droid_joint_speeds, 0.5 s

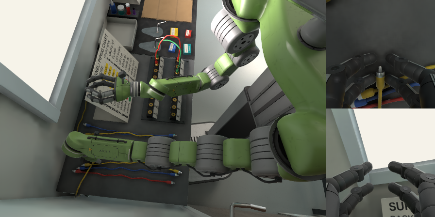R joints -17 -33 44 103 121 32 -40, 588 -138 1112, 99 -7 9, -5 -98 -21, 22, tips 19 -19 147, 18 19 147, -18 19 147, -18 -19 147. L joints -14 47 6 35 34 -107 20, 648 59 815, 0 0 -100, -88 47 0, 11, tips 19 14 146, 18 -13 146, -18 -14 147, -18 14 147. Torso joints 713. Base. Camera 379 247 1776, -7 -38 -92, -99 12 3

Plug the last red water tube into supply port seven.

[0.00, 0.00, 0.00, 0.00, 0.00, 0.00, 0.00, 0.82, 0.000, 0.000, 0.000, 0.000, 0.000, 0.000, 0.000, 0.000, 0.000, 0.000, 0.000, 0.000, 0.00, 0.00, 0.00, 0.00, 0.00, 0.00, 0.00, 1.00, 0.000, -0.014, 0.000, 0.000, 0.015, 0.000, 0.000, -0.004, 0.002, 0.000, 0.003, -0.001, 0.000, 0.000, 0.000, 0.000]
